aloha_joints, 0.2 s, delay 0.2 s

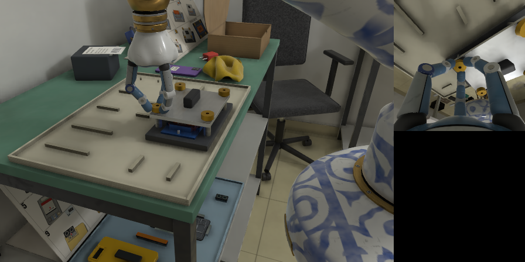R joints -24 62 -82 106 64 76 93, 456 -210 933, 0 -1 -100, -98 -18 0, 19, tips 0 -17 147, 18 6 146, -12 11 146. Torso joints 535. Base. Camera 326 355 1208, 8 -86 -51, -100 -9 -1
[-0.427, 1.085, -1.433, 1.843, 1.122, 1.322, 1.632, 0.13, 0.000, -0.017, 0.147, 0.018, 0.006, 0.146, -0.012, 0.011, 0.146, 0.535, 0.000, 0.000, 0.000]

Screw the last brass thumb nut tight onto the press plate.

[-0.429, 1.105, -1.452, 1.844, 1.138, 1.343, 1.840, 0.03, 0.000, 0.008, 0.133, -0.014, -0.004, 0.125, 0.011, -0.011, 0.126, 0.535, 0.000, 0.000, 0.000]
